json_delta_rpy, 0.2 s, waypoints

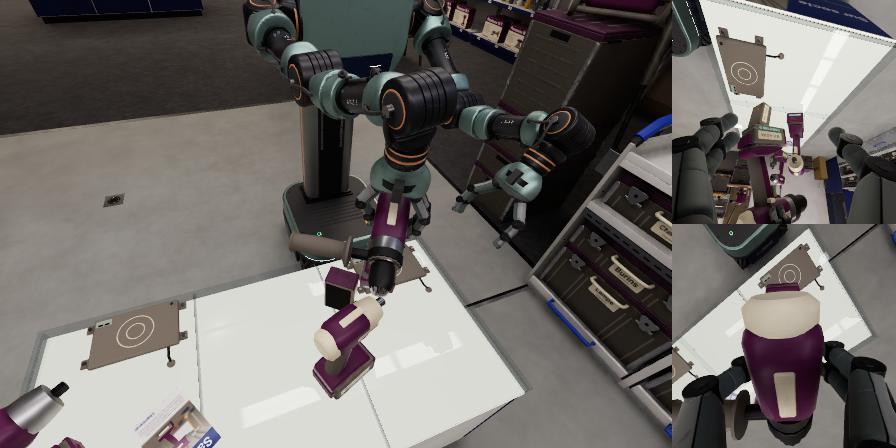R 677 -155 345, -10 6 -99, 55 83 -1, 47, tips 0 -31 145, 12 33 147, -12 34 147. L 666 85 259, 6 -56 -82, 99 14 -3, 100, tips 0 59 145, 12 -58 147, -12 -58 147. Camera 1021 -396 746, -66 26 -71, 34 94 3

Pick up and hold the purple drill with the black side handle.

{"right": {"position": {"x": 5.5, "y": 35.9, "z": 13.9}, "rotation": {"roll": 0.4, "pitch": -2.7, "yaw": -9.5}, "grip": 0.26, "thumb": {"thumb_x": 0.0, "thumb_y": 26.3, "thumb_z": -9.2}, "index": {"index_x": 0.0, "index_y": -21.3, "index_z": -5.6}, "middle": {"middle_x": 0.0, "middle_y": -20.3, "middle_z": -5.1}}, "left": {"position": {"x": -6.9, "y": -7.1, "z": 13.4}, "rotation": {"roll": 4.0, "pitch": -0.6, "yaw": -4.0}, "thumb": {"thumb_x": 0.0, "thumb_y": 0.1, "thumb_z": 0.0}, "index": {"index_x": 0.0, "index_y": -0.1, "index_z": -0.1}, "middle": {"middle_x": 0.0, "middle_y": -0.1, "middle_z": -0.1}}}
